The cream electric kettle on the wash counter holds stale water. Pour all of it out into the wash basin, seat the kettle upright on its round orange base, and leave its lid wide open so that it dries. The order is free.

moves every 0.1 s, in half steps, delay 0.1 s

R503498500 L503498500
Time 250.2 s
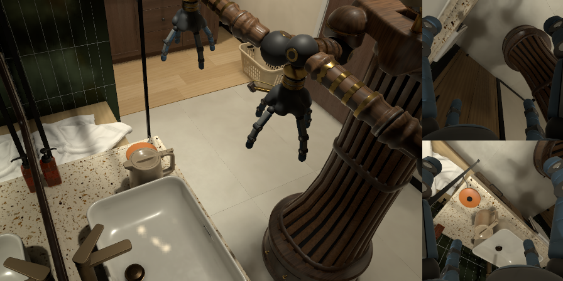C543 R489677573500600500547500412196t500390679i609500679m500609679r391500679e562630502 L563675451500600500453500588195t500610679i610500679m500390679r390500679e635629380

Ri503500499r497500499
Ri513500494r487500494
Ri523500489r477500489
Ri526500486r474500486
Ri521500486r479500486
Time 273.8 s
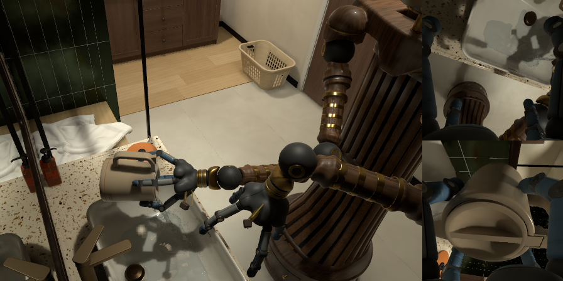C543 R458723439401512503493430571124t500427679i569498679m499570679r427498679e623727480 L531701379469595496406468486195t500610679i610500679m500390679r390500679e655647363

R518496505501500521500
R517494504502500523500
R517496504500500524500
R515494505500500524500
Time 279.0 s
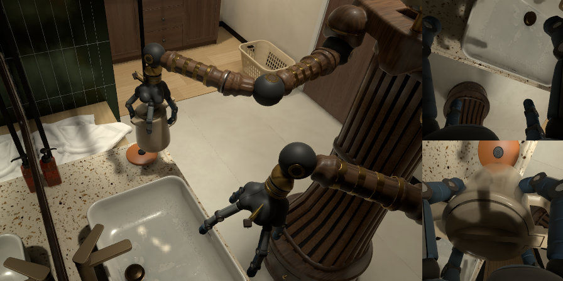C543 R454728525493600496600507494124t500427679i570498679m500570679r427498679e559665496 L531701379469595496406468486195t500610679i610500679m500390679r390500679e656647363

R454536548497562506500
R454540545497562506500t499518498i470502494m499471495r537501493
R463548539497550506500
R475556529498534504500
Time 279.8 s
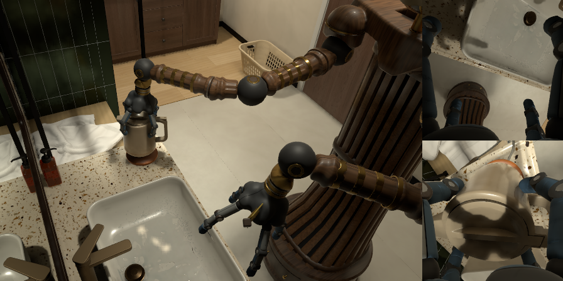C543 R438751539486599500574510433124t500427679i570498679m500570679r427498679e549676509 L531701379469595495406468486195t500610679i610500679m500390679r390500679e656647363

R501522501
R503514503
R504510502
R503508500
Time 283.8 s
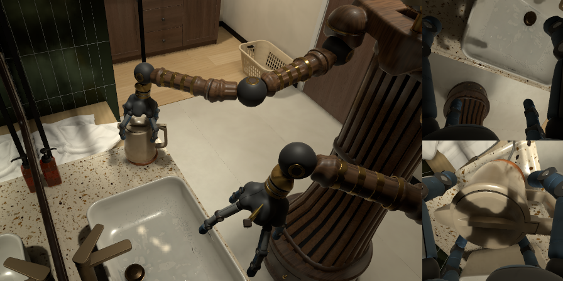C543 R438752539486599499574510434150t500415679i584499679m500584679r415499679e549676510 L531701379469595496406468486195t500610679i610500679m500390679r390500679e656647363

R500456503493526501500
R499476501492532500500
R498490504490534501500
R500496503490536501500
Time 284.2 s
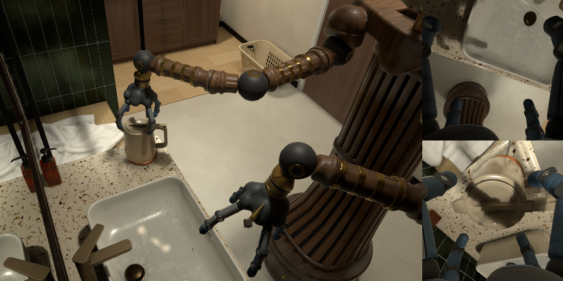C543 R438741539485599497562507422150t500415679i584499679m500584679r415499679e548670510 L531701379469595496406468486195t500610679i610500679m500390679r390500679e656647363

R500496503490536501500
R499496501491532502500
R499496501493526501500
R501496501496514501500
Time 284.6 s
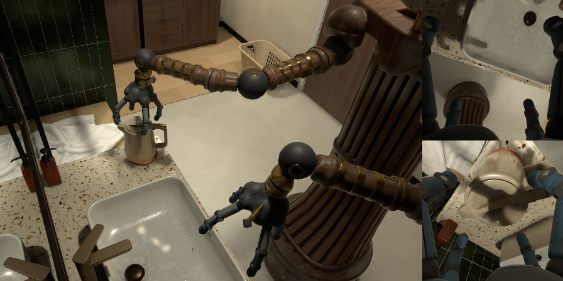C543 R437741539483598494539501408150t500415679i584499679m500584679r415499679e548668509 L531701379469595496406468486195t500610679i610500679m500390679r390500679e656647363

hold
hold
hold
Rt500499500i504501500m500502500r497501500
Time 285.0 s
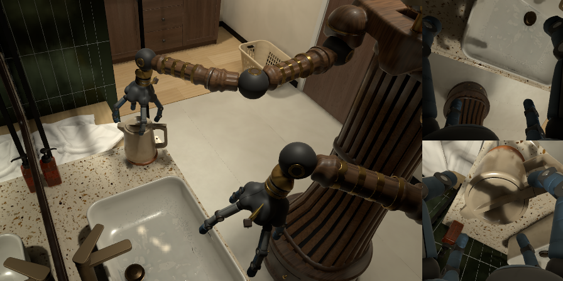C543 R437741539482598493533500406150t500415679i584499679m500584679r415499679e549668509 L531701379469595496406468486195t500610679i610500679m500390679r390500679e656647363

Rt500493501i520501499m500508501r482501498
Rt500487502i537500493m500516501r467501494
Rt500482501i548500483m500520500r454500486
Rt500486500i541500480m500517499r459500482
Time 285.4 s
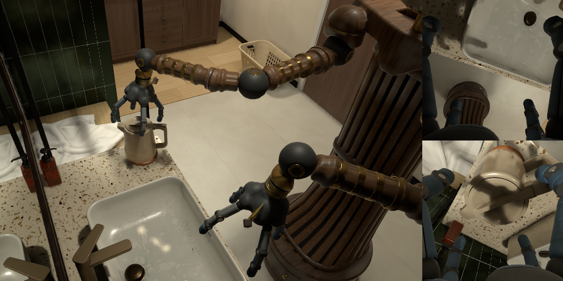C543 R437741539482598493533500406166t500407680i604500678m500593680r398500678e549668509 L531701379469595496406468486195t500610679i610500679m500390679r390500679e656647363

Rt500490499i525500485r472500483
Rt500493498i511500492
Rt500496499
Rt500499499
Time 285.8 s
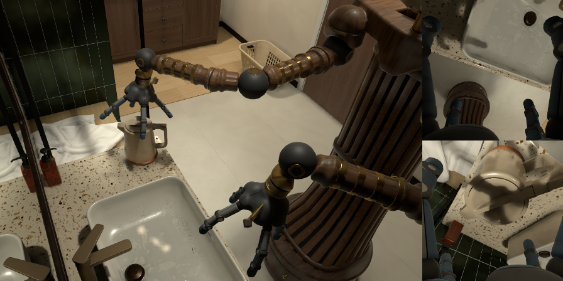C543 R437741539482598493533500406196t500391680i644500659m500610679r356500659e549668509 L531701379469595496406468486195t500610679i610500679m500390679r390500679e656647363

Rt500508500m500494500
Rt500513500m500488500
Rt500512500
Rt500508499m500490499
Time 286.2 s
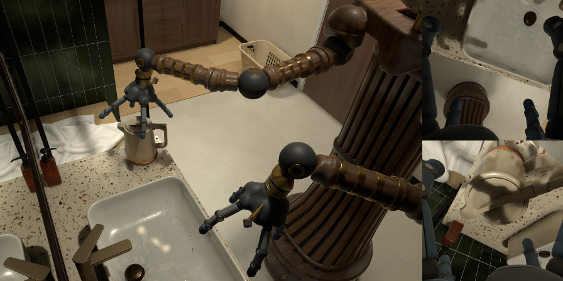C543 R437741539482598493533500406187t500397679i645500658m500603680r354500657e549668509 L531701379469595496406468486195t500610679i610500679m500390679r390500679e656647363

Rt500505500m500490500
Rt500505500m500489500
Rt500506500m500489500
Rt500507500m500489500
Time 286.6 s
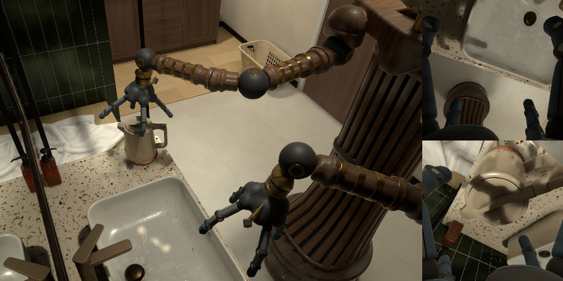C543 R437741539482598493533500406164t500407679i645500658m500590679r354500657e549668509 L531701379469595496406468486195t500610679i610500679m500390679r390500679e656647363

Rt500507500m500489500
Rt500508500m500489500
Rt500508500m500489500
Rt500508500m500488500
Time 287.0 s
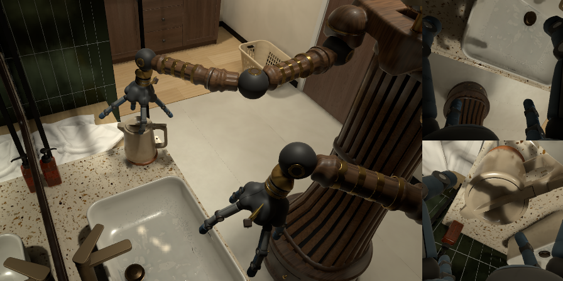C543 R437741539482598493533500406141t500416679i645500658m500577679r354500657e549668509 L531701379469595496406468486195t500610679i610500679m500390679r390500679e656647363

Rt500508500m500488500
Rt500508500m500488500
Rt500508500m500488500
Rt500510500m500488500
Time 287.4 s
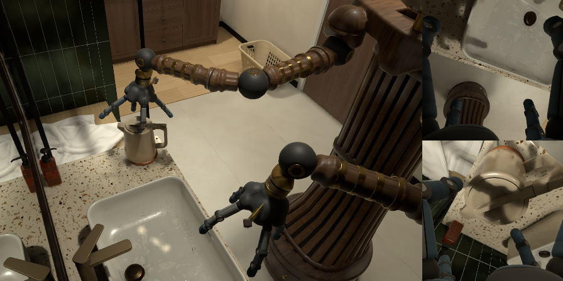C543 R437741539482598493533500406117t500427679i645500658m500563679r354500657e549668509 L531701379469595496406468486195t500610679i610500679m500390679r390500679e656647363

Rt500512500m500487500
Rt500512500m500487495
Rt500512500m500487490
Rt500512500m500489489
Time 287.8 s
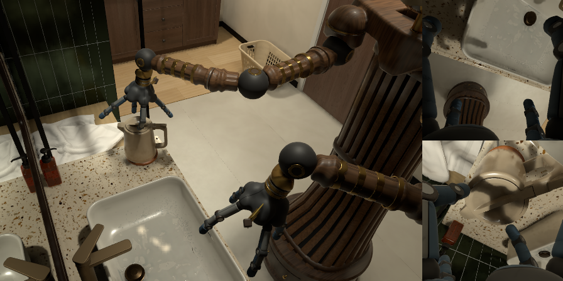C543 R437741539482598493533500406088t500440679i645500658m500547678r354500657e549668509 L531701379469595496406468486195t500610679i610500679m500390679r390500679e656647363

Rt500513497m500489489
Rt500513492m500489493
Rt500511489m500489496
Rt500511487
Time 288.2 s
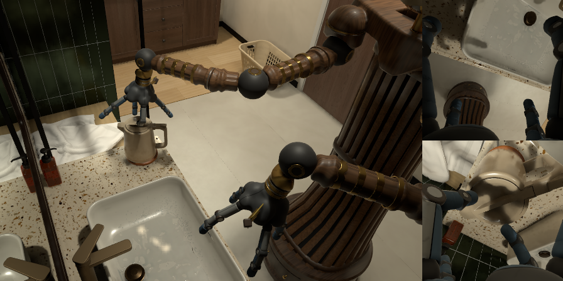C543 R437741539482598493533500406056t500457676i645500658m500532665r354500657e549668509 L531701379469595496406468486195t500610679i610500679m500390679r390500679e656647363

Rt500512491m500494499
hold
Rt500506499
Rt500504500
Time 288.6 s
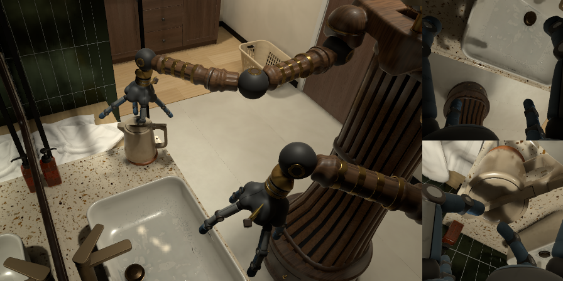C543 R437741539482598493533500406033t500471663i645500658m500524663r354500657e549668509 L531701379469595496406468486195t500610679i610500679m500390679r390500679e656647363

Rt500504500
Rt500497500m500499500
Rt500498499i498500502m500496498r502500502
Rt500502500i501500500m500499500r500499500
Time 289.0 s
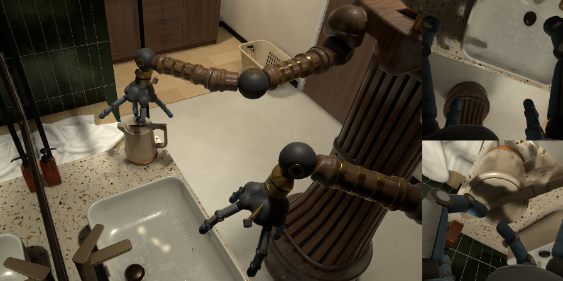C543 R437741539482598493533500406029t500475663i645500658m500523663r354500657e549668509 L531701379469595496406468486195t500610679i610500679m500390679r390500679e656647363

Rt500504499i499500501m500497498r501500501
Rt500507497i496500504m500493496r506500505
Rt500502501i501500499m500502501r499500499
R503508503i503500497
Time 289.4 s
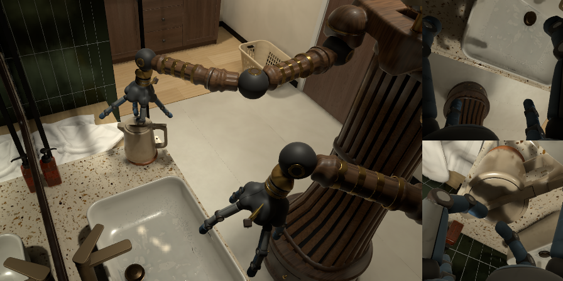C543 R437741539482598493533500406022t500477661i643500660m500519661r356500659e549668509 L531701379469595496406468486195t500610679i610500679m500390679r390500679e656647363

R501524504500502500500
R501532504t500499500
R501530504500502500500
R501524504
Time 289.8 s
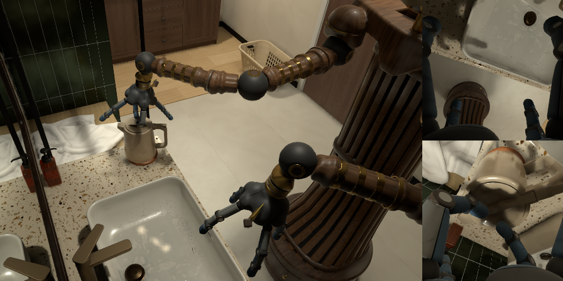C543 R437745539482598494533500405025t500478663i646500658m500522663r354500658e548670509 L531701379469595496406468486195t500610679i610500679m500390679r390500679e656647363

R503520503
R503514500
hold
hold
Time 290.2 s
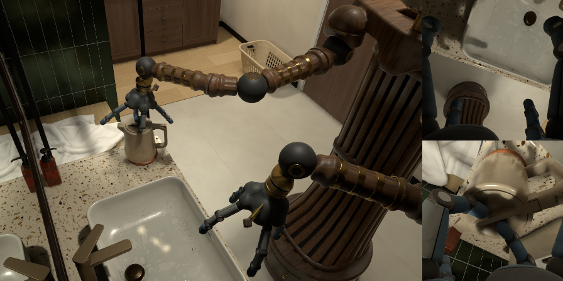C543 R437750540482598494532500405026t500477662i646500657m500523663r354500657e548673510 L531701379469595496406468486195t500610679i610500679m500390679r390500679e656647363

Rt500500501
hold
R503502503t500504501m500495500
Rt500504500
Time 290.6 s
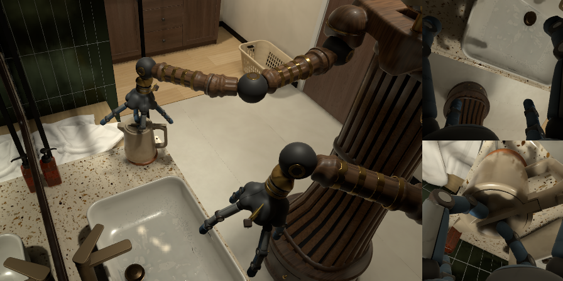C543 R437750539482598494532500405025t500478662i646500657m500523663r354500657e549673510 L531701379469595496406468486195t500610679i610500679m500390679r390500679e656648363

Rt500505500m500495500
Rt500505500m500495500
Rt500505500m500495500
Rt500505500m500500499
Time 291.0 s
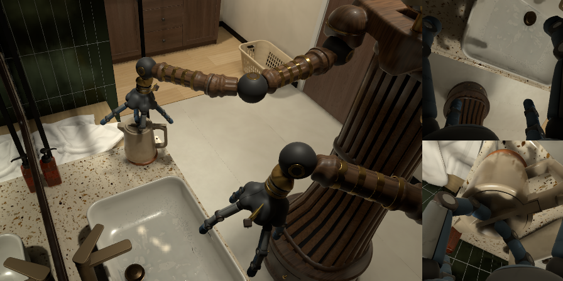C543 R437750540482598494532500405015t500483663i646500657m500518663r354500657e549673510 L531701379469595496406468486195t500610679i610500679m500390679r390500679e656648363

Rt500505500m500501499
Rt500501499m500497498
R501500501t500503497i495500504m500490495r505500504
Rt500505495i493500506m500486492r508500506
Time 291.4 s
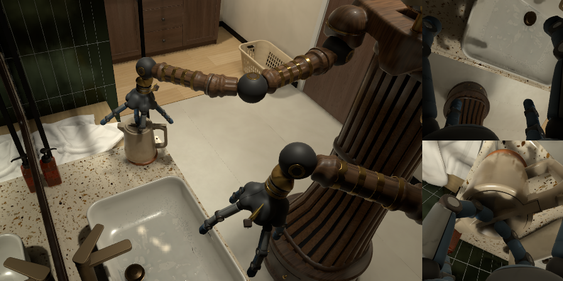C543 R437750540482598494532500405010t500488663i646500657m500517663r354500657e548673510 L531701379469595496406468486195t500610679i610500679m500390679r390500679e656648363

Rt500507494i492500506m500486490r508500506
Ri492500506m500486491r508500506
Ri492500506r508500506
Ri492500505r508500505
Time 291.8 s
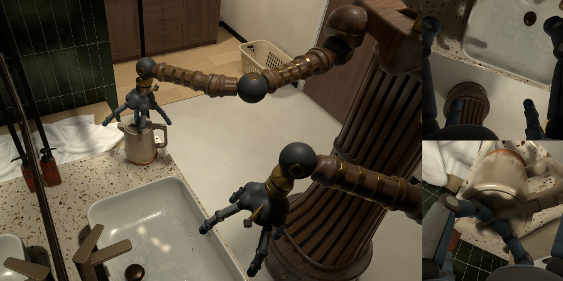C543 R437750539482598494532500405009t500487663i637500664m500516663r363500664e548673510 L531701379469595496406468486195t500610679i610500679m500390679r390500679e656648363

Ri492500505r508500505
R501496501500500506500i492500505r508500505
R504486502496500517500i492500505r507500504
R508478500497500527500t500508493i491500505r507500504
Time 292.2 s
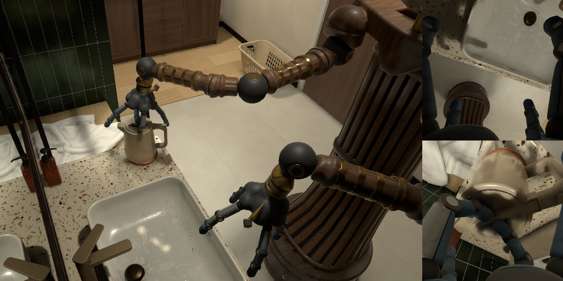C543 R437750539480598494532500405009t500487663i628500670m500515663r373500670e549673509 L531701379469595496406468486195t500610679i610500679m500390679r390500679e656648363

R511472500500500533500i491500504r507500504
R514472501504500534500e552518441
R515474502506502533500i496500502r506500503e553526446
R515478502506502533500
